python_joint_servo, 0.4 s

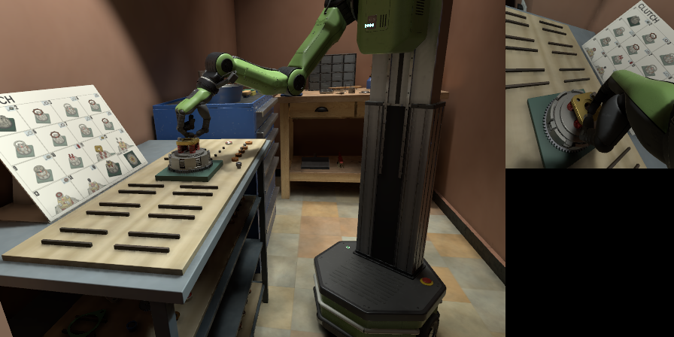R joints 40 6 69 -72 8, 691 -225 932, 0 0 -100, 98 -19 0, 1, tips 19 34 107, 19 54 108, 7 45 70, -10 41 62. Torso joints 761. Base. Camera 1144 554 1121, -62 -72 -31, -75 66 -5
arm.servo_j([0.693, 0.109, 1.203, -1.260, 0.145])
arm.gripper.move(0.001)
arm.move_thumb(0.019, 0.034, 0.107)
arm.move_index(0.019, 0.054, 0.108)
arm.move_middle(0.007, 0.045, 0.070)
arm.move_ring(-0.010, 0.041, 0.062)
torso.move(0.761)
base.move(0.000, 0.000, 0.000)

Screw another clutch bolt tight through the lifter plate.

arm.gripper.move(0.005)
arm.move_thumb(0.016, 0.032, 0.106)
arm.move_index(0.022, 0.059, 0.108)
arm.move_ring(-0.010, 0.041, 0.061)
base.move(0.000, 0.000, 0.001)
